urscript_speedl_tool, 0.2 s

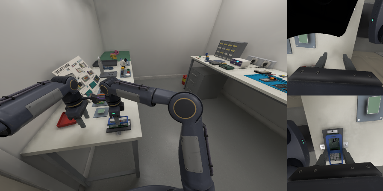R -148 438 369, 0 100 0, -15 0 99, 48. L -315 414 338, 0 100 0, 15 0 -99, 52. Base. Camera 497, 0 59 81, 100 0 0

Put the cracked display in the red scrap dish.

speedl(in_tool([-0.056, 0.139, -0.049, 0.00, 0.00, 0.00]), a=5) # right
rq_move(170) # right
speedl(in_tool([0.021, 0.000, 0.006, 0.00, 0.00, 0.00]), a=5) # left
rq_move(135) # left
set_base([0.000, 0.000, 0.00])
